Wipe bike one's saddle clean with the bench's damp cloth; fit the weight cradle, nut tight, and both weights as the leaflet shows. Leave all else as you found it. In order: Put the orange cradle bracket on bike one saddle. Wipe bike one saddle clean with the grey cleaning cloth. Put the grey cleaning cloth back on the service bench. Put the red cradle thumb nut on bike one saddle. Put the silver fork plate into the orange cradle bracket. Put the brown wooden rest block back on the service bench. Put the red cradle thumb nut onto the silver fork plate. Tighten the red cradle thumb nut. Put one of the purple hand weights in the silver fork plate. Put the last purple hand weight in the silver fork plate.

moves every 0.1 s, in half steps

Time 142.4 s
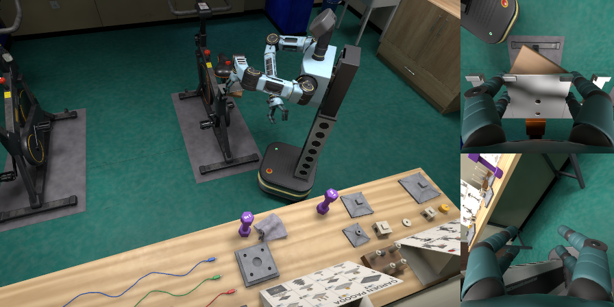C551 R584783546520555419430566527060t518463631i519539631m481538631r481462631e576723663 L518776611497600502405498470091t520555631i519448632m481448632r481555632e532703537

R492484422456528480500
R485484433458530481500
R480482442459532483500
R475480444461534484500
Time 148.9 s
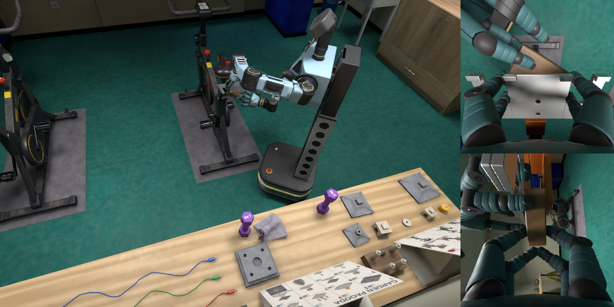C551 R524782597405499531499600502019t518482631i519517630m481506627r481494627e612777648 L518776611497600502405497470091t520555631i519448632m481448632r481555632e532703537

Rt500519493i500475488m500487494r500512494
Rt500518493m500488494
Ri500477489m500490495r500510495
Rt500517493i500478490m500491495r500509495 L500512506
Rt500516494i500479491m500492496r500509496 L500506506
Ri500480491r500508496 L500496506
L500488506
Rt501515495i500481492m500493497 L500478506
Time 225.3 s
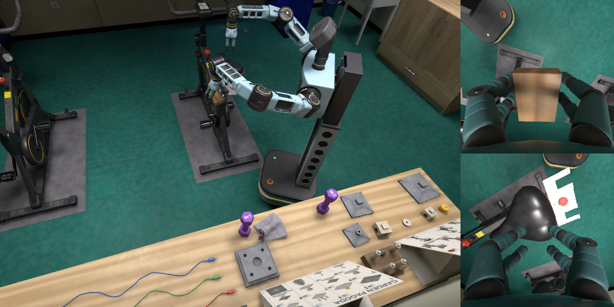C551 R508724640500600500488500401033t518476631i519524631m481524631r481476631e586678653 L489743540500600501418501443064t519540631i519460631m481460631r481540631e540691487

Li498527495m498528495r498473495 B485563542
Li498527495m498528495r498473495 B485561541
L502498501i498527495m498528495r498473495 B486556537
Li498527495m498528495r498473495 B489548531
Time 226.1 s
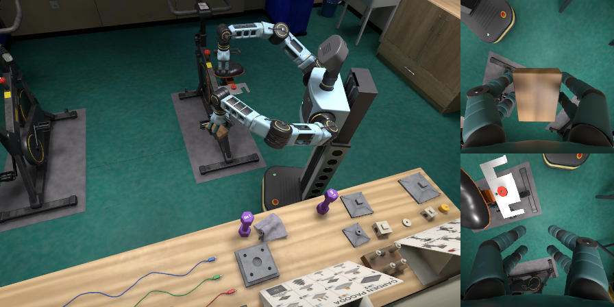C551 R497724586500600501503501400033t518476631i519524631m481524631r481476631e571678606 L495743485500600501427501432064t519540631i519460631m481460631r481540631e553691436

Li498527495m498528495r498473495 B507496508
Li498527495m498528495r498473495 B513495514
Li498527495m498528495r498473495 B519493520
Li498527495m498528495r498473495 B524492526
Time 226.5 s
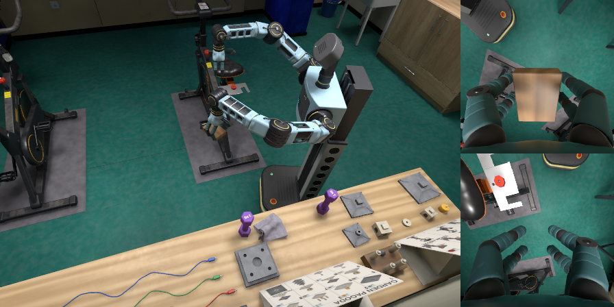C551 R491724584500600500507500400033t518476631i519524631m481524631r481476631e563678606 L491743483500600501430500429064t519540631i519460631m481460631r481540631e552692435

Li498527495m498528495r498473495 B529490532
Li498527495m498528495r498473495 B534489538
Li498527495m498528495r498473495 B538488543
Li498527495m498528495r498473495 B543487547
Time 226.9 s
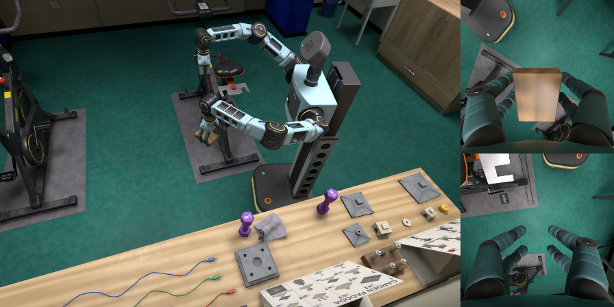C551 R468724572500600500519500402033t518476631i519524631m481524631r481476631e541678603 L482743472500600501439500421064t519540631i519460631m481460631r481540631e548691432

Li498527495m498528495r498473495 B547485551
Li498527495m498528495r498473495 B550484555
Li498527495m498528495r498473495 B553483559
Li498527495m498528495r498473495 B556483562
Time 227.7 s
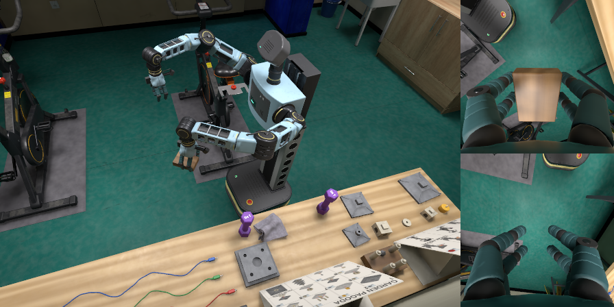C551 R414724523500600500552500414033t518476631i519524631m481524631r481476631e473678579 L461743434499600501470500405064t519540631i519460631m481460631r481540631e538691420

Li498527495m498528495r498473495 B561482567
Li498527495m498528495r498473495 B561482567
Li498527495m498528495r498473495 B560482566
Li498527495m498528495r498473495 B558482564
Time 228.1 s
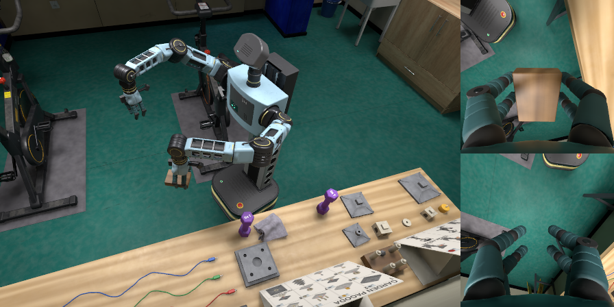C551 R393725490500600500567500426033t518476631i519524631m481524631r481476631e440678556 L456743411499600501489501401064t519540631i519460631m481460631r481540631e534691411

Li498527495m498528495r498473495 B556483562
Li498527495m498528495r498473495 B553484559
Li498527495m498528495r498473495 B550484556
Li498527495m498528495r498473495 B547485552
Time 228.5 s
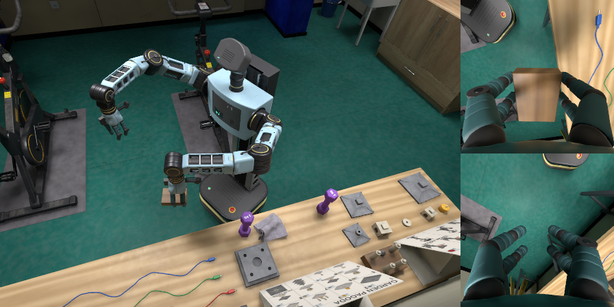C551 R380724457500600500579500438033t518476631i519524631m481524631r481476631e415678530 L455743390499600501505501400064t519540631i519460631m481460631r481540631e532691404

Li498527495m498528495r498473495 B543486548
Li498527495m498528495r498473495 B538488542
Li498527495m498528495r498473495 B534489537
Li498527495m498528495r498473495 B529490532
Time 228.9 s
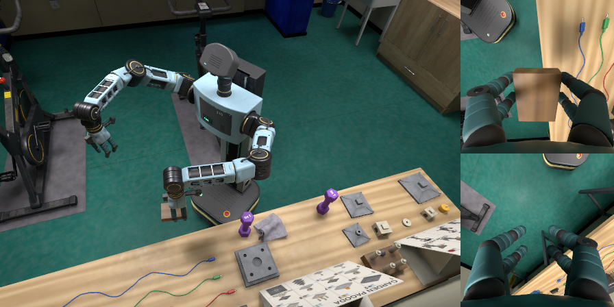C551 R374724433500600500585500448033t518476631i519524631m481524631r481476631e399678509 L457743376499600500517501401064t519540631i519460631m481460631r481540631e531691398

Li498527495m498528495r498473495 B524492527
Li498527495m498528495r498473495 B519494521
Li498527495m498528495r498473495 B513495515
Li498527495m498528495r498473495 B507497509
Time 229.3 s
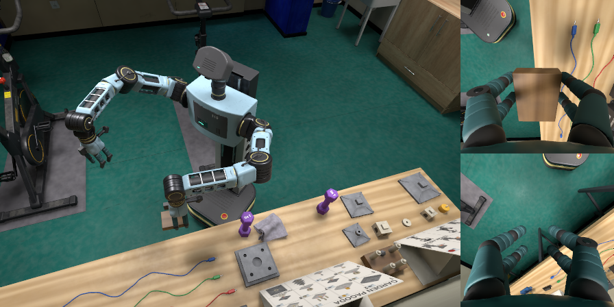C551 R372725422500600500588500452033t518476631i519524631m481524631r481476631e392678497 L458743369499600501522501403064t519540631i519460631m481460631r481540631e531691395

Li498527495m498528495r498473495
Li498527495m498528495r498473495
Li498527495m498528495r498473495
Li498527495m498528495r498473495
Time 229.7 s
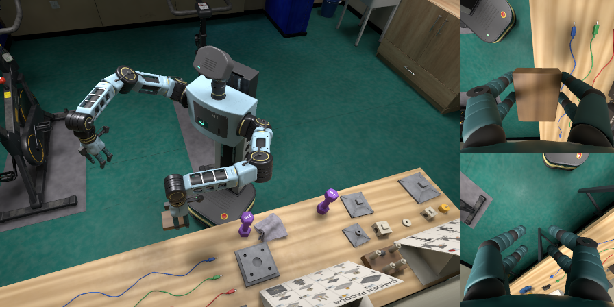C551 R373724422500600500588500453033t518476631i519524631m481524631r481476631e392678496 L459743369499600500523501403064t519540631i519460631m481460631r481540631e531691395

Li498527495m498528495r498473495
Li498527495m498528495r498473495
Li498527495m498528495r498473495
Li498527495m498528495r498473495
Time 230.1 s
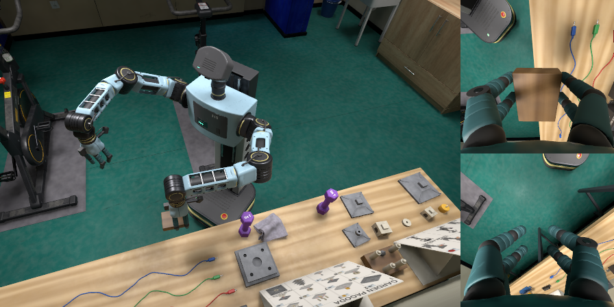C551 R372725421500600500588500453033t518476631i519524631m481524631r481476631e392678496 L458743369499600500523501403064t519540631i519460631m481460631r481540631e531691395

Li498527495m498528495r498473495
Li498527495m498528495r498473495
Li498527495m498528495r498473495
Li498527495m498528495r498473495
Li498527495m498528495r498473495
L511506499i498527495m498528495r498473495
L533526493500498500500i498527495m498528495r498473495
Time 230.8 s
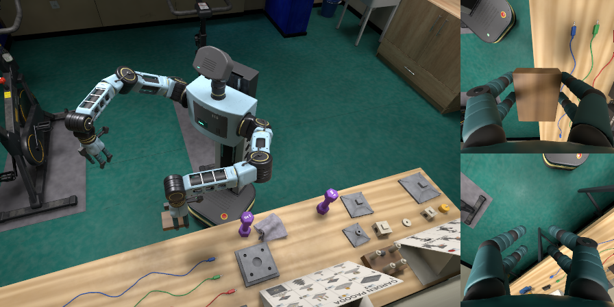C551 R372724422500600500588500453033t518476631i519524631m481524631r481476631e392678496 L459743369499600500523501403064t519540631i519460631m481460631r481540631e531691395

L561552485500496500500i498527495m498528495r498473495
L586578478500494500500i498527495m498528495r498473495
L593602476500494500500i498527495m498528495r498473495
L582622479500494500500i498527495m498528495r498473495
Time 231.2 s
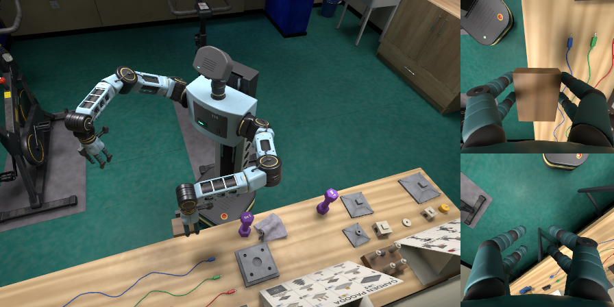C551 R372724422500600500588500453033t518476631i519524631m481524631r481476631e392678496 L470754366499600500525500403064t519540631i519460631m481460631r481540631e542696393

L561636485500494500500i498527495m498528495r498473495
L538638493500494500500i498527495m498528495r498473495
L521630498500494500500i498527495m498528495r498473495
L512612502i498527495m498528495r498473495e490540493
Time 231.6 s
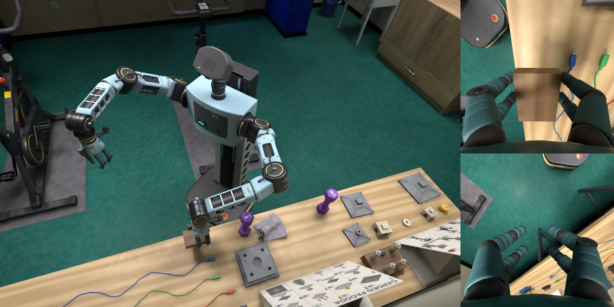C551 R373724421500600500588500453033t518476631i519524631m481524631r481476631e392678496 L477776363499600501528501404064t519540631i519460631m481460631r481540631e547705392

L508592502i498527495m498528495r498473495e485528495
L503568503i498527495m498528495r498473495e487524496
L501546502i498527495m498528495r498473495e487520496
L499530502i498527495m498528495r498473495e489516497
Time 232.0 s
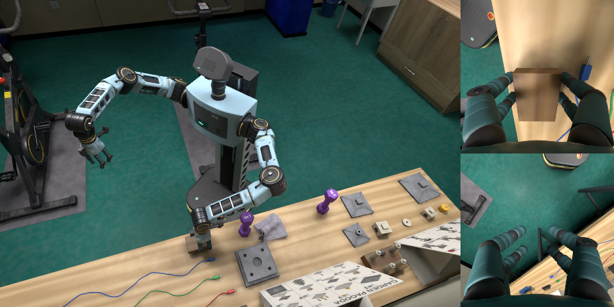C551 R373724422500600500588500453033t518476631i519524631m481524631r481476631e392678496 L478789363499600501529501404064t519540631i519460631m481460631r481540631e546709391

L499520502i498527495m498528495r498473495e488506498
Li498527495m498528495r498473495e490502499
Li498527495m498528495r498473495
Li498527495m498528495r498473495
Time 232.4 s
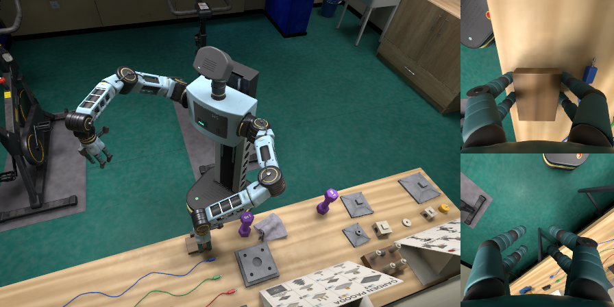C551 R373724422500600500588500453033t518476631i519524631m481524631r481476631e392679495 L478792363499600500529500404064t519540631i519460631m481460631r481540631e545709391

L502502501i498527495m498528495r498473495
Li498527495m498528495r498473495
Rt500497500i500503500m500504500r500497500 Lt500485499i498524496m498524496r498477496
Rt500487500i500513500m500513500r500487500 Lt500494500i499510499m499510499r499490499
Lt500501500i500499500m500499500r500501500
Ri500510500 Lt500503500i500497500m500497500r500503500
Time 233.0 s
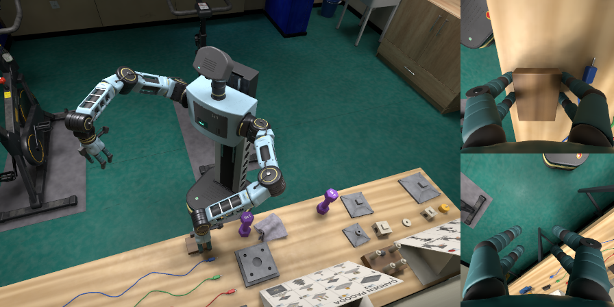C551 R372724422500600500588500453050t518466631i519533631m481532631r481467631e392679495 L478792363499600500529500404066t519541631i519459631m481459631r481541631e545709391

L501502502t500505500i500496500m500496500r500505500
Lt500511500i500490500m500490500r500511500
Lt500509500r500509500
Li500494500m500494500r500506500
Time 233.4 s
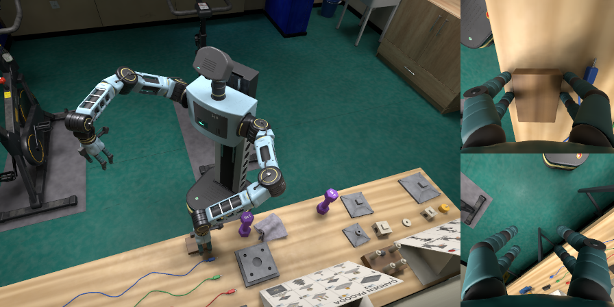C551 R373724421500600500588500453058t518463631i519537631m481536631r481463631e392679495 L478792363499600500529501404083t519550631i519451631m481451631r481549631e545710391

L501496502t500501500
L501476502
L501448502
L499412510500504500500
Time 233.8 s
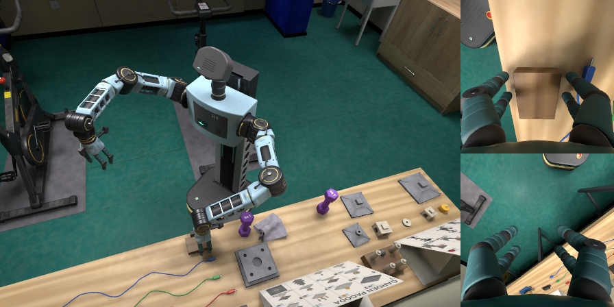C551 R372724421500600500588500453058t518463631i519537631m481536631r481463631e392679495 L478789363499600500529501404086t519551631i519449631m481449631r481551631e546709391

L497386522500510500500
L494370548501524498500
L491364572501538498500
L489362593501548498500
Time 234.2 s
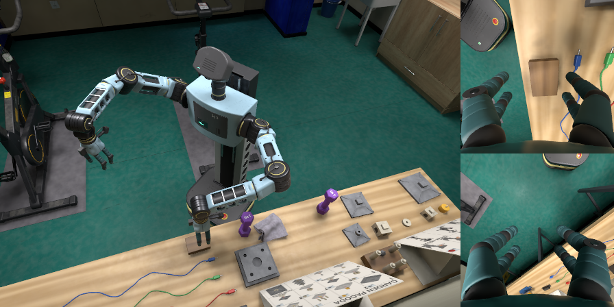C551 R373724422500600500588500453058t518463631i519537631m481536631r481463631e392679495 L477770369499600500520500402086t519551631i519449631m481449631r481551631e550702393

L488362601501554498500
L489362605501556498500
L489364607501556498500e493446515
L489364607501556498500e487446515
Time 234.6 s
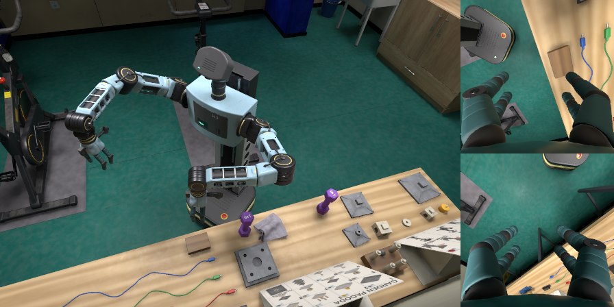C551 R373724422500600500588500453058t518463631i519537631m481536631r481463631e392679495 L475748385499600499490499401086t519551631i519449631m481449631r481551631e552694395

L489366605501554498500e480442517
L490380595502550499500
L492400581502542499500
L496432555502528499500
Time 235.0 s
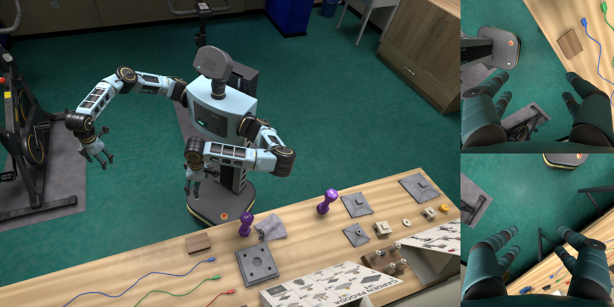C551 R372724422500600500588500453058t518463631i519537631m481536631r481463631e392678495 L474730399499600499466499406086t519551631i519449631m481449631r481551631e549686398

L499464531502516499500
hold
hold
L501498502
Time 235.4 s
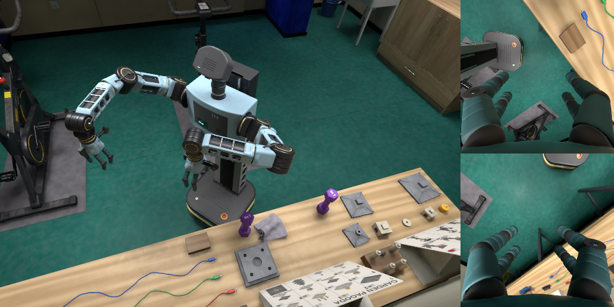C551 R372724422500600500588500453058t518463631i519537631m481536631r481463631e392678495 L473724404500600500457500410086t519551631i519449631m481449631r481551631e548684399

hold
B499501501
B497507505
B494516511
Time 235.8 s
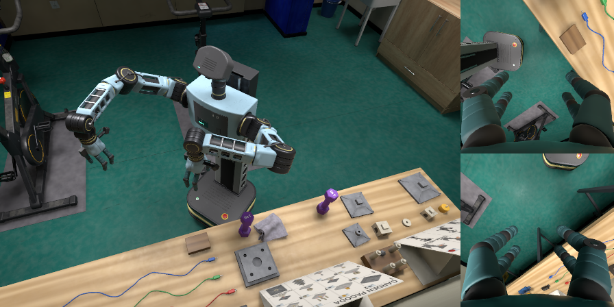C551 R373725421500600500589500453058t518463631i519537631m481536631r481463631e393678495 L474724404500600500457501410086t519551631i519449631m481449631r481551631e550684399

B489525519
B485534526
B481542532
B478550537
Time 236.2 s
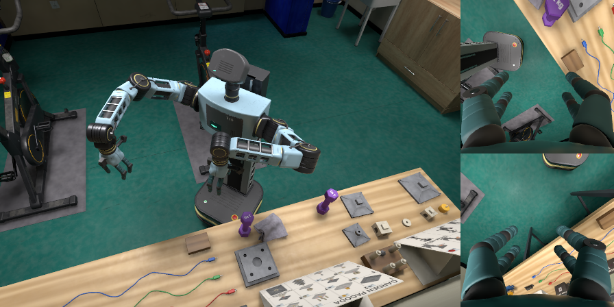C551 R394724410500600500591500460058t518463631i519537631m481536631r481463631e408678485 L496724399500600500463500407086t519551631i519449631m481449631r481551631e572684400

B475555542
B473560545
B471563548
B470565549
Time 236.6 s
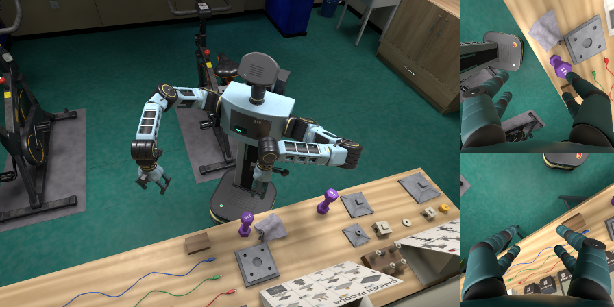C551 R439725391500600500596500473058t518463631i519537631m481536631r481463631e438678469 L541724395500600501477501403086t519551631i519449631m481449631r481551631e610684405

B469565550
B470564549
B471562548
B473559545
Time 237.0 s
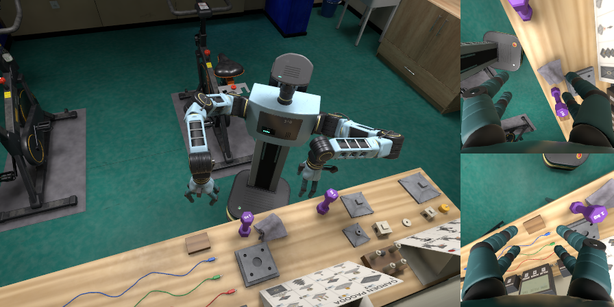C551 R485724379500600500599500487058t518463631i519537631m481537631r481463631e473678457 L586724398500600501491500400086t519551631i519449631m481449631r481551631e653684418

B475554541
B479547535
B482540530
B486532524
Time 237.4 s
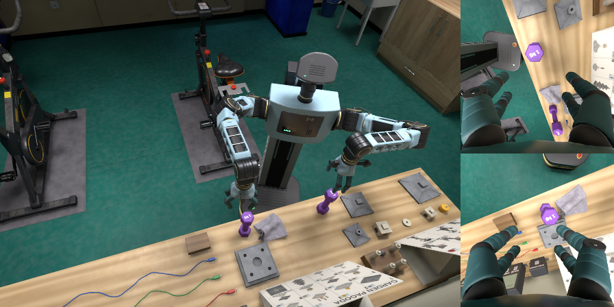C551 R518724375499600500600501497058t518463631i519537631m481537631r481463631e500678450 L617724404500600500501500400086t519551631i519449631m481449631r481551631e683684431

B490523517
B495513510
hold
hold
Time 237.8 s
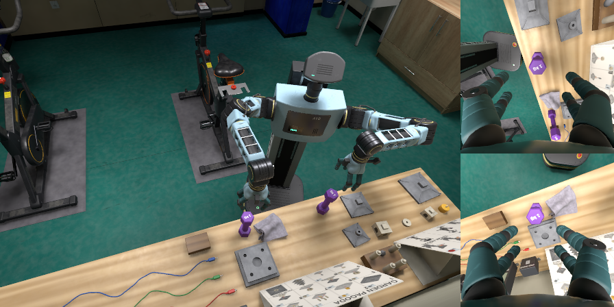C551 R527724375500600500600500499058t518463631i519537631m481537631r481463631e509678449 L624724406500600500503500400086t519551631i519449631m481449631r481551631e692684436

hold
hold
hold
hold
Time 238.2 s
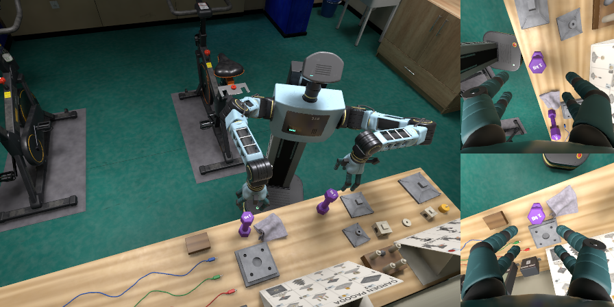C551 R526724375500600500600500499058t518463631i519537631m481537631r481463631e509678449 L624724406500600500503500400086t519551631i519449631m481449631r481551631e692684436

hold
hold
R498546506500498500500 L497548503t500497500i500503500m500504500r500497500
R497594510e463536499 L497594503500498500500t500488500i500512500m500512500r500489500
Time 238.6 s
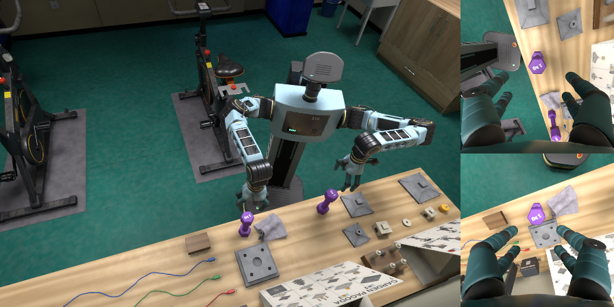C551 R526725375500600500600500499058t518463631i519537631m481537631r481463631e509678449 L623725406500600500503500400085t519551631i519449631m481449631r481551631e692684436

R496634513500496500500e452550498 L496636505500496500500m500512500r500489500
R494638513 L495640503t500489500i500511500m500511500r500489500
R497600511499496498500 L496604505i500509500m500510500r500491500
R499554510 L498556506i500503500m500503500r500497500
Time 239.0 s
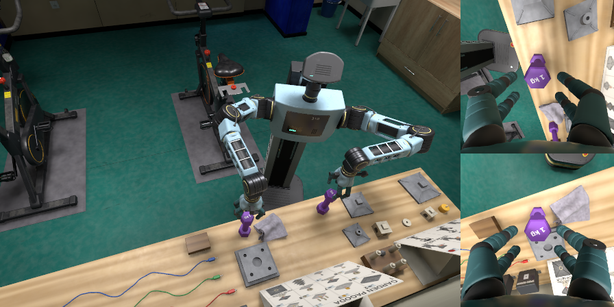C551 R525746376500600500600500501058t518463631i519537631m481537631r481463631e502686449 L623746406500600501505501400060t519538631i519462631m481462631r481539631e694691433

Lt500492499i500511499m500511499r500489499
Lt499500500i500499500m500499500r500500499
R501500502 Lt500501500i500499500r500501500
R500500500 L500500500
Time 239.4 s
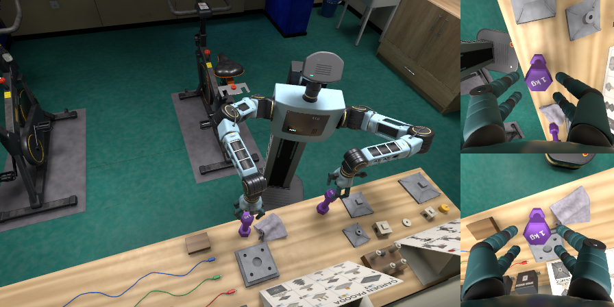C551 R525749377500600500600500502058t518463631i519537631m481537631r481463631e500686449 L623749406500600500505500400055t519536631i519465631m481465631r481535631e694692433

Lt500502500
hold
R499510502 L499510502
R499530502 L498530501
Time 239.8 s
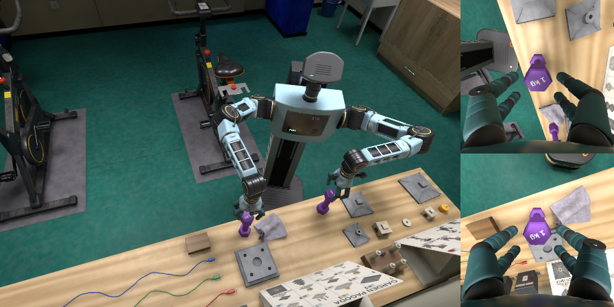C551 R525749376500600500600500502058t518463631i519537631m481537631r481463631e501687449 L623749406500600500505500400057t519537631i519464631m481464631r481537631e694692433

R498546499 L496546499
R498550499 L496548499
R498538499 L498536501
L499520502
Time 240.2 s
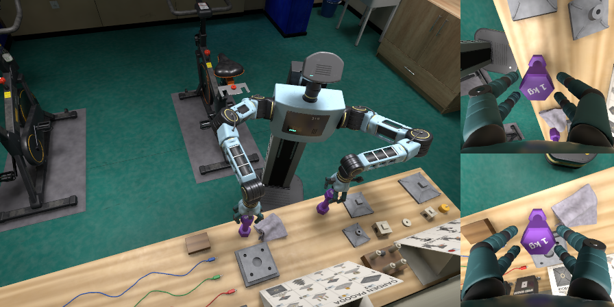C551 R525757376500600500600500502058t518463631i519537631m481537631r481463631e500690448 L622757405500600501505501400057t519537631i519464631m481463631r481537631e694695431

L501508504
hold
R501500502 L501500502
R501500502
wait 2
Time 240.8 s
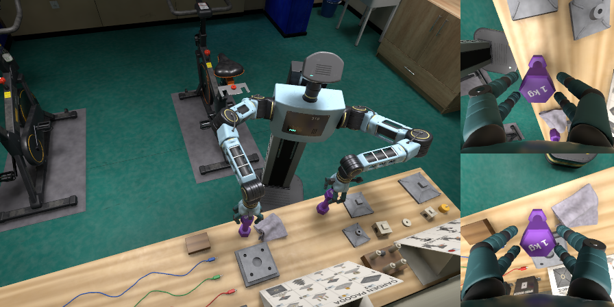C551 R525758376500600500600500502058t518463631i519537631m481537631r481463631e500690448 L622757406500600501505501400057t519537631i519464631m481463631r481537631e694695431

Rt500512500i500488500m500488500r500512500 Lt500488500i500512500m500512500r500488500
hold
Rt500512500i500488500m500488500r500512500 Lt500488500i500512500m500512500r500488500
Rt500511500i500488500m500488500r500512500 Lt500489500i500512500m500512500r500488500
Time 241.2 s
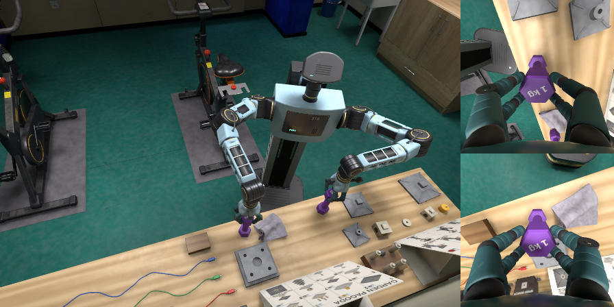C551 R525757376501600500600499502036t518475631i519526631m481526631r481474631e500690448 L622757406500600500505500400035t519526631i519474631m481475631r481526631e694695431

Rt500506498i500491498m500492498r500508498 Lt500494499i500509498m500509498r500491498
Rt500513495i500478492m500479492r500519493 Lt500488495i500519493m500518493r500482493
Rt500521490i500466484m500467484r500531485 Lt500483493i500526489m500525489r500475489
Rt500523490i500465482m500465483r500532484 Lm500524490r500476490
R499484504t500516494i500474489m500474489r500524490 L499484502
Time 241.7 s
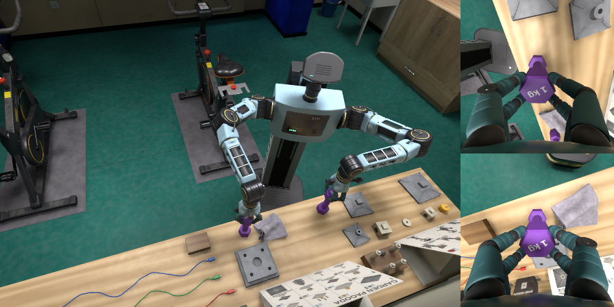C551 R525758376501600500600499502030t519477630i519524631m481523631r481478630e500690448 L622758406500600501505501400031t519523630i519477631m481477631r481523631e694695431

R499460504m500475490r500523491 L499460502498500499500t500485495
R503430503t500518494i500471487m500472488r500527489 L501428496498498499500t500484494i500526489m500525490r500475490
R512400508t500520492i500468484m500468485r500530486 L505398491t500481493i500529487m500528488r500472488e495462511
R537382517499496502500t500521491i500466483m500467483r500532484 L514384467498482499500t499479492i500533484m500531485r500469485e489460509
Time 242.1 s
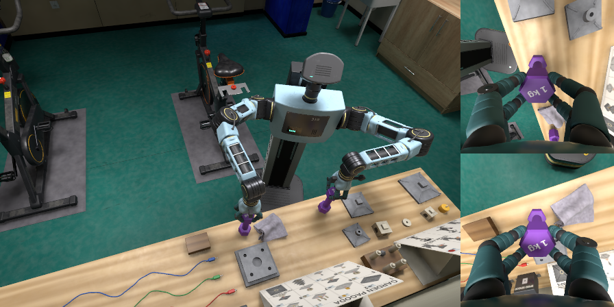C551 R525750376501600500600499502030t519477630i519524631m481523631r481478630e500687449 L622750404500600500506500400031t519523630i519477631m481477631r481523631e694693432

R567386527499490502500 L523396430500458500500t499478491i500534483m500533484r500467484e480466502
R598400534500484500500m500467484 L532416393500436500500e469476491
R618416538500480500500 L539436370500424500500e460482482
R618430540500480500500 L542446360498420499500e449486476
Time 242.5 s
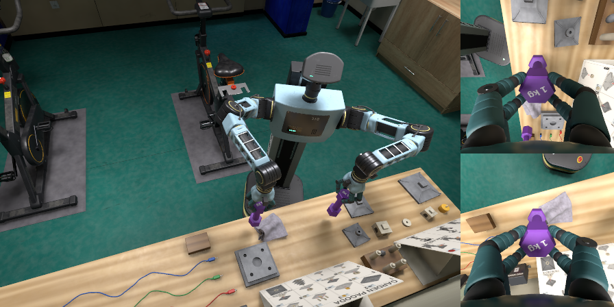C551 R538735380500600500600500509030t519478630i519523631m481523631r481478630e505680450 L626736390500600501533501406030t519523630i519477631m481477631r481522631e690688432

R604442538500482500500 L542450360498420499500e438488471
R576458531 L539454372496426499500e430492468
R544474520 L532460393496438499500e430494470
R517484512 L523470423496454499500e442498478
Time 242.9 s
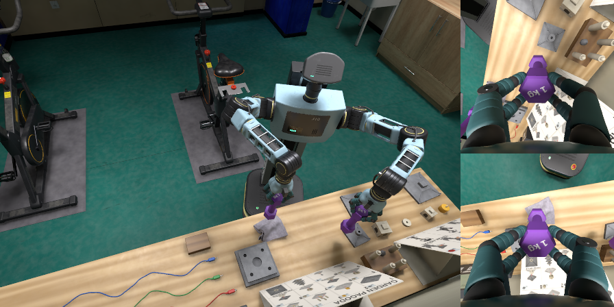C551 R552728384500600500599500517030t519478630i519523631m481523631r481478630e510676450 L633729368500600502568501427030t519523630i519477631m481477631r481522631e681687427

R504490507501498498500 L513480458e462500487
Le479500494
hold
hold
